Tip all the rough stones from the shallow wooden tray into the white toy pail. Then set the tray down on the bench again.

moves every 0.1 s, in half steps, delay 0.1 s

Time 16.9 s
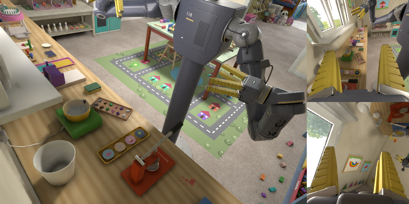C540 R457560471487538408595530499110e432594582 L568581397419507559559501581111e651646399

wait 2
R498502493500500497500
R495504485500500494500
R492508474501500490500e496506480
R490512464502500486500e496506475
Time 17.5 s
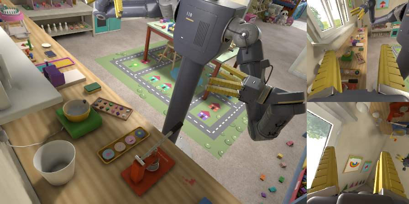C540 R456561468489539408597526499110e431595579 L568581397419507559559501581111e651646399

R486518453500498482500e494510465
R486524441500498479500e494516456
R485530430503500476500e494514446
R489538420506500476500e493514437
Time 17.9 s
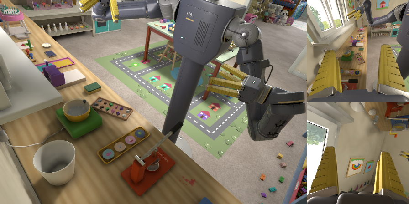C540 R453566456496541409599510500110e430597570 L568581397419507559559501581111e651646399

R491548408507500474500e495514431
R495556401509500473500e498512425
R500564392511500473500e499510418
R507574385513502474500e501506412
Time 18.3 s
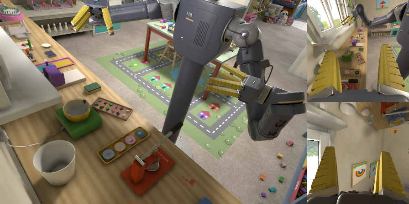C540 R452578435506548412600490501110e429600553 L568581397419507559559501581111e651646399

R514584383516504477500e504504409
R521594381517504481500e508500405
R525602383519504482500e512496403
R531608388521506486500e516492401
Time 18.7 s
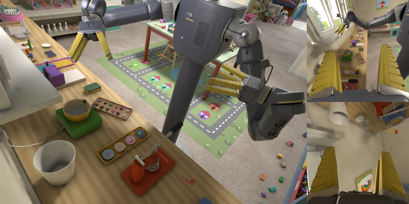C540 R456597409512557419597475496110e431600533 L568581397419507559559501581111e651646399

R534612394522506490500e519486401
R533614401522506496500e523482403
R528614409521508500500e526480405
R523610421520510505500e531476409
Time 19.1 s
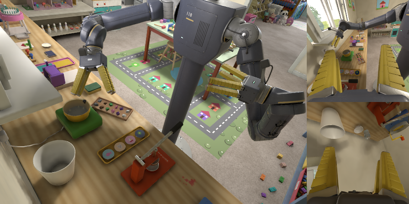C540 R463622387512569429595471488110e436597512 L568581397419507559559501581111e651646399

R516604431519510509500e532474413
R507594439516510515500e534472418
R497584446515508516500e537470423
R488572454512508519500e538468429
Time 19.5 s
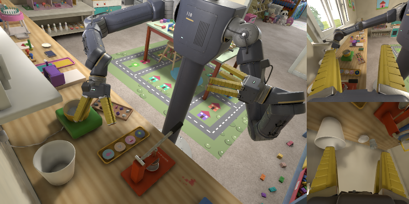C540 R464642374501578438596482479110e443591494 L568581397419507559559501581111e651646399

R480560460509510519500e536468436
R476546464508508521500e535470443
R473532467505506521500e534472447
R472522472504506520500e532474456
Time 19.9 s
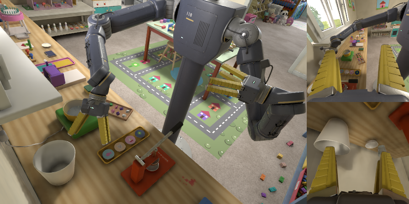C540 R459653366486581443596497473110e451585481 L568581397419507559559501581111e651646399

R470514476502506518500e528478463
R473508479501506517500e525482469
R475502483501504514500e520484475
R482500487499502510500e516488482
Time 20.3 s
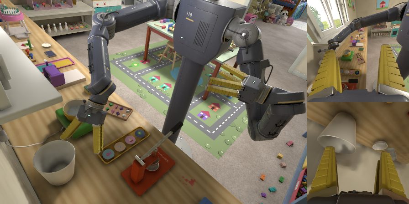C540 R453655361474579445595509469110e456581474 L568581397419507559559501581111e651646399

R487498491499502507500e511490488
hold
hold
R500500500
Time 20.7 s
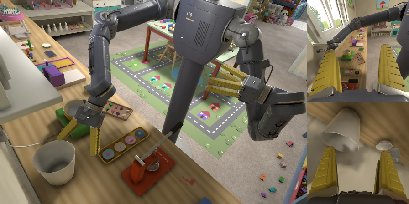C540 R452655360471578445594512468110e458580473 L568581397419507559559501581111e651646399

hold
hold
R497512492500500500460
R491526481500500500460
R487540467500500500460
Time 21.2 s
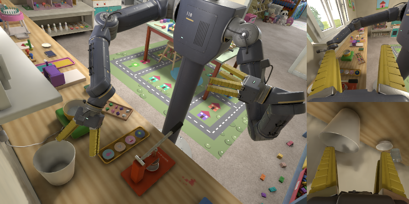C540 R451657358471578445594512468110e460582471 L568581397419507559559501581111e651646399

R482550460
R481556456
R481552458499500501460
R486540468499500501460
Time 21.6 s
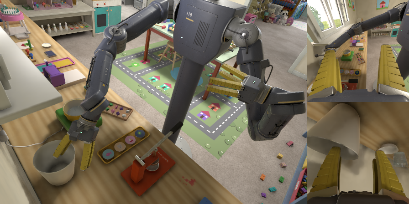C540 R447668349472579445594512469076e475594462 L568581397419507559559501581111e651646399

R489528479499500501460
R494516489499500501460
hold
hold
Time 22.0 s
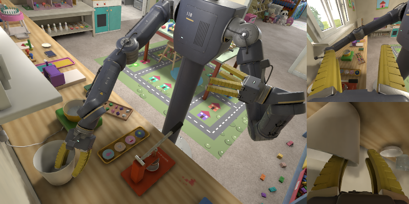C540 R446672346472578444594512469035e486599458 L568581397419507559559501581111e651646399

R499500501501502501465
R500500500
R500500500500500500500
R500500500
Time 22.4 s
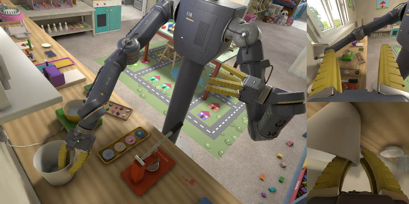C540 R446672346471578445594512468003e486599457 L568581397419507559559501581111e651646399

hold
hold
hold
hold
R504498504
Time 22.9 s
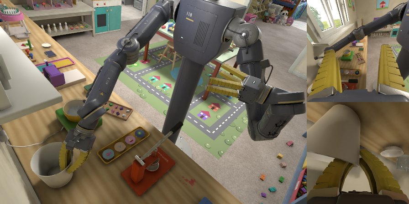C540 R445672346471578445594512468001e486599457 L568581397419507559559501581111e651646399

R511496512
R515498522
R523500529
R524500530
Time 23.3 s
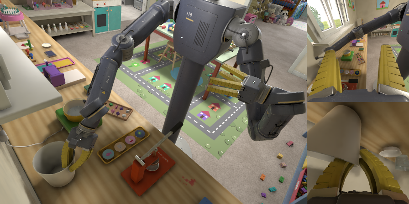C540 R448672349471578445594512468001e474595463 L568581397419507559559501581111e651646399

R521500527
R517500520
R512500514
R506500508
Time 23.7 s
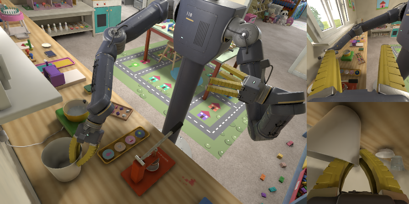C540 R452672354471578445594512468001e468593467 L568581397419507559559501581111e651646399

hold
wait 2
R500500500500500500524
hold
hold
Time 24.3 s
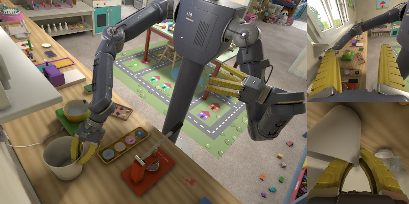C540 R453672355471578445594512468001e467593467 L568581397419507559559501581111e651646399

hold
hold
hold
hold
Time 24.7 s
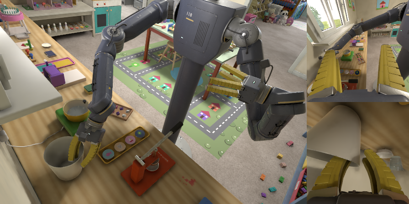C540 R453672355471578445594512468031e467593467 L568581397419507559559501581111e651646399

hold
R503494503500500500540
R505482510500500500540
R509466519500500500540
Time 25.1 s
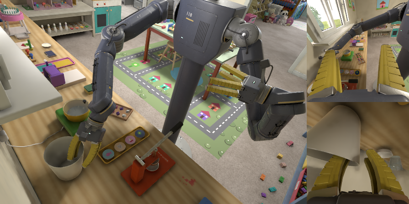C540 R453670356471578445594512468054e466591468 L568581397419507559559501581111e651646399

R514446526500500500540
R521430530500500500540
R524416533500500500529e460422523
R524416533
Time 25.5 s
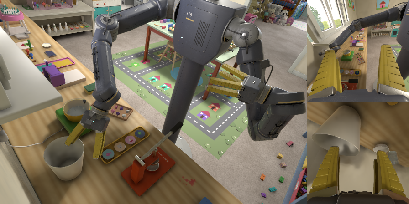C540 R458653363471578444594512468110e457578473 L568581397419507559559501581111e651646399

R523422526
R518440519
R512456514
R507474507
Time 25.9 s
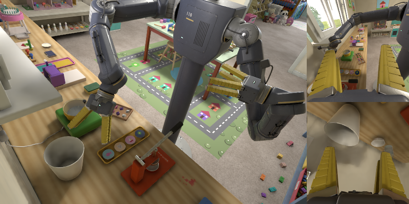C540 R461642367471578444594512468110e453567477 L568581397419507559559501581111e651646399

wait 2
R500500500
hold
R501502501
R502508507504496504500
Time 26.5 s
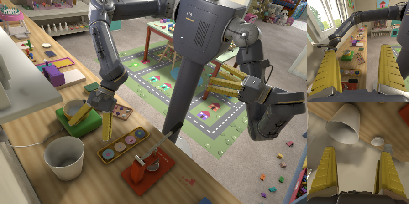C540 R462641367471578445594512468110e453566477 L568581397419507559559501581111e651646399

R502518521510490507500
R506530538516486512500e495502506
R507546555523480516500e493506507
R511556569531472520500e492506509
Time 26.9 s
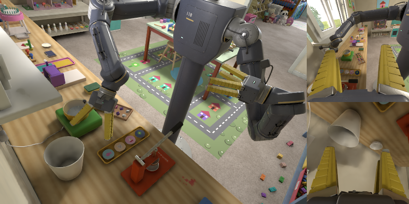C540 R463646373470581449595521478110e452566478 L568581397419507559559501581111e651646399

R510562584538466524500e491506510
R511568599542462525500e489506512
R511570613546458523500e489506512
R511568625552456523500e488506513
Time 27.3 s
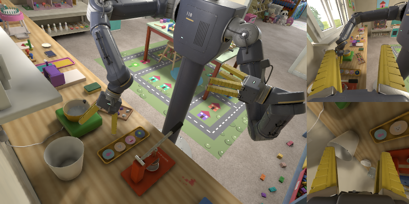C540 R465660392467587465591539511110e449568481 L568581397419507559559501581111e651646399

R508564634553454521500e489506515
R507558638555452520500e488506516
R506550640556452516500e488506516
R504540639554454511500e489506515
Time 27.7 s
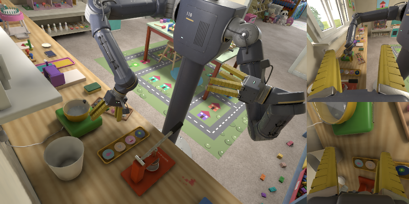C540 R467673421461591487572539557110e446569485 L568581397419507559559501581111e651646399

R504530630551458509500e491504513
R503522619548462506500e492506512
R502516605543466504500e493506510
R500510589536472502500e495504509
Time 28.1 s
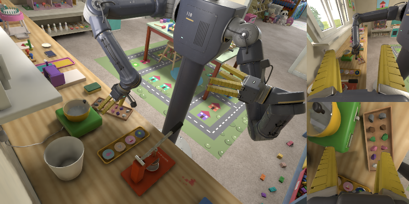C540 R468679448457590506548517586110e444570488 L568581397419507559559501581111e651646399

R499506569528480501500e496504504
R501502544521488500500e499502501
R501502525513494501500
hold
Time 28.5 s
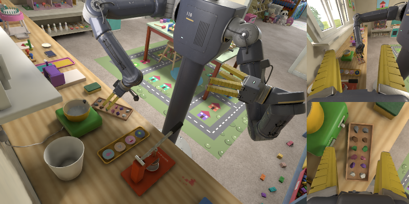C540 R468680461454587516535501594110e443571489 L568581397419507559559501581111e651646399

R500500500500500500500
hold
hold
R496514502
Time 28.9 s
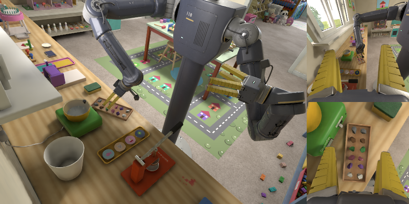C540 R468680462454587517534500594110e443571489 L568581397419507559559501581111e651646399

R487530505
R479546508
R475556510
R475556510
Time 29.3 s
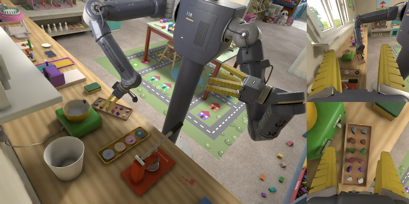C540 R465688463454587517535500594110e443577491 L568581397419507559559501581111e651646399

R478546510
R483532506
R489520503
R494510503
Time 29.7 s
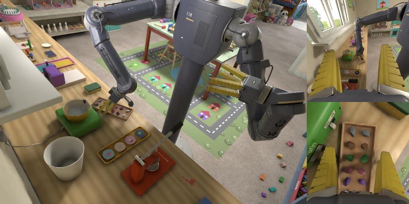C540 R460697464454587517535500594110e442583493 L568581397419507558559501581111e651646399

R499504501
hold
R500500500500500500460
R500500500500500500490
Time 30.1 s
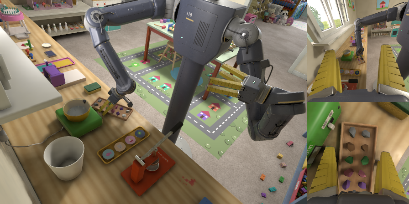C540 R460697465454587517535500594110e442583493 L568581397419507559559501581111e651646399

R500500500500500500490
R500502500500500500490
R500504500500500500490
R500506500500500500490
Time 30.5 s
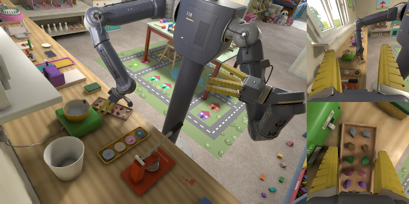C540 R460697464454587517535500594101e442583493 L568581397419507559559501581111e651646399

R500504500500500500490
R500504500500500500490
R499506501500500500490
R499506501500500500490
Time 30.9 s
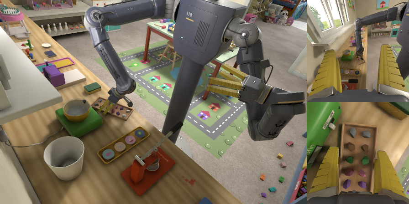C540 R460697464455587517535500594096e442583493 L568581397419507559559501581111e651646399

R499504501501500501490
R499494501
R499482501
R500464500
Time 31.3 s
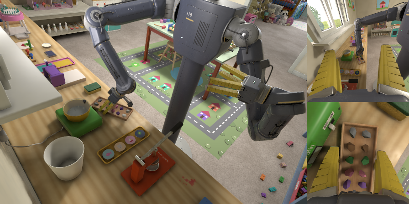C540 R460695465454587517535500594095e442581493 L568581397419507559559501581111e651646399

R501454499
R501456499
R500468500
R500484500
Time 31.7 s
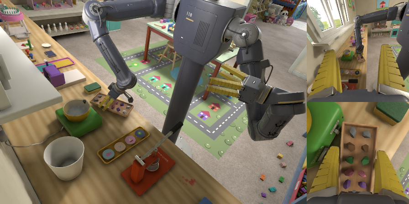C540 R460687464454587517534500594095e440574493 L568581397419507559559501581111e651646399

hold
hold
R500486500499500499500
R500470500
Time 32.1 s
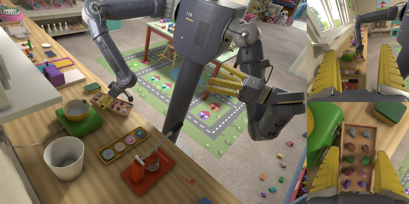C540 R460686465454587517535500594095e440573494 L568581397419507559559501581111e651646399

R500454497
R500442494
R498424490
R498412487501498499500
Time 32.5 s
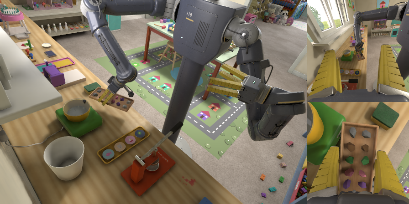C540 R460671463454587516534500594095e439563495 L568581397419507559559501581111e651646399

R496406478500496497500
R494404468500492497500
R492410452499488499500e507434507
R494418438499482499500
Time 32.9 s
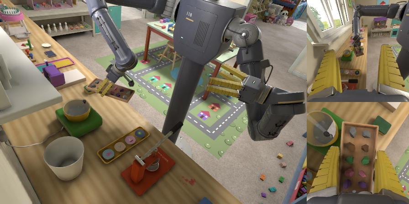C540 R459653457455588513528500596095e439547498 L568581397419507559559501581111e651646399

R493432424500478500500
R496446412500476500500
R499464402500476500500
R501476398500478500500
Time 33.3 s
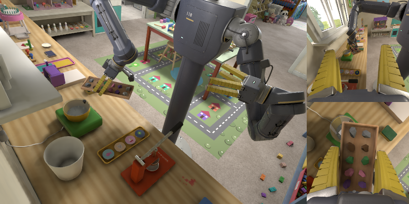C540 R458642438454588506512499599095e445539492 L568581397419507559559501581111e651646399

R505488396499478499500
R508496396499478499500
R509504398497476500500
R510508396497478500500
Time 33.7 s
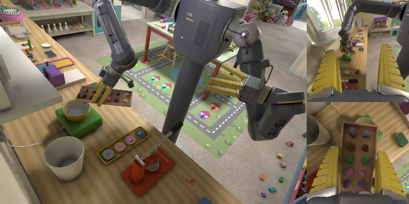C540 R459640416454589498495499600095e453541481 L568581397419507559559501581111e651646399

R513514396497478497500
R515516397497478497500
R515522400496476496500
R515524400494476495500
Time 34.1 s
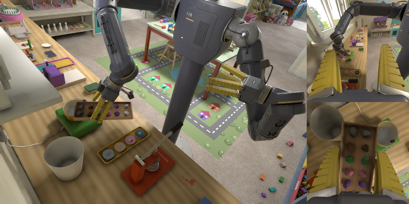C540 R462644394456589490479501598095e461549470 L568581397419507559559501581111e651646399

R512526406495476493500
R511526413497478494500
R506524427497482494500
R500524443497486494500
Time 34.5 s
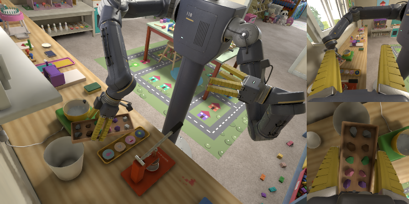C540 R464649375463591482464503593095e469560462 L568581397419507559559501581111e651646399

R493520464497490497500
R492516479
R495510490499498499500
hold
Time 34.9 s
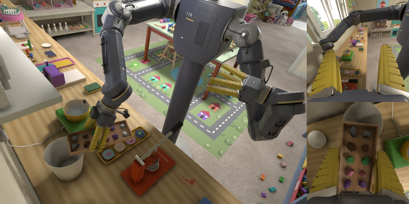C540 R463653369465591480460505591095e472565460 L568581397419507559559501581111e651646399

hold
hold
R496496499500500494500
R490492496498502487500
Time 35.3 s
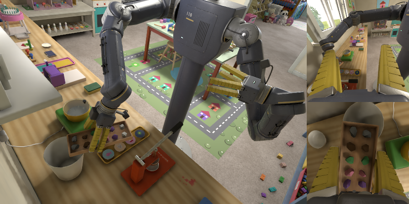C540 R463653369466592479460506591095e471566460 L568581397419507559559501581111e651646399

R484488494495506479500
R482486487493510472500
R482488481493520469500
R482488475491530471500
